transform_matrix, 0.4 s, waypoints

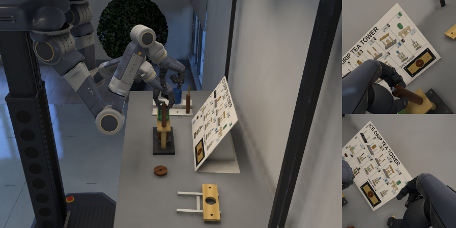R 469 -149 393, 0 0 -100, 94 34 0, 23, tips 15 21 125, 15 75 126, 6 43 77, -10 40 66, -22 39 59. L 445 -3 226, 2 -1 -100, -98 18 -2, 14, tips 15 -33 124, 24 -63 125, 6 -61 125, -10 -43 56, -22 -42 51. Base. Camera 384 -1287 939, 6 86 -50, 100 -6 2
right matrix: -0.338 0.941 -0.002 0.469 0.941 0.338 -0.004 -0.149 -0.003 -0.003 -1.000 0.393; gripper: 0.023; thumb: 0.015 0.021 0.125; index: 0.015 0.075 0.126; middle: 0.006 0.043 0.077; ring: -0.010 0.040 0.066; little: -0.022 0.039 0.059
left matrix: -0.183 -0.983 0.023 0.445 -0.983 0.182 -0.008 -0.003 0.003 -0.024 -1.000 0.226; gripper: 0.014; thumb: 0.015 -0.033 0.124; index: 0.024 -0.063 0.125; middle: 0.006 -0.061 0.125; ring: -0.010 -0.043 0.056; little: -0.022 -0.042 0.051
base: 0.000 0.000 0.000

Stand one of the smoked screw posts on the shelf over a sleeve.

right matrix: -0.338 0.941 -0.001 0.468 0.941 0.338 -0.004 -0.149 -0.003 -0.002 -1.000 0.393; gripper: 0.096; thumb: 0.015 -0.012 0.123; index: 0.024 0.106 0.124; middle: 0.007 0.104 0.125; little: -0.021 0.039 0.059
left matrix: -0.182 -0.983 0.023 0.445 -0.983 0.182 -0.008 -0.003 0.003 -0.024 -1.000 0.226; gripper: 0.000; thumb: 0.017 -0.046 0.120; index: 0.023 -0.055 0.123; middle: 0.005 -0.054 0.122; ring: -0.011 -0.043 0.056; little: -0.021 -0.041 0.052
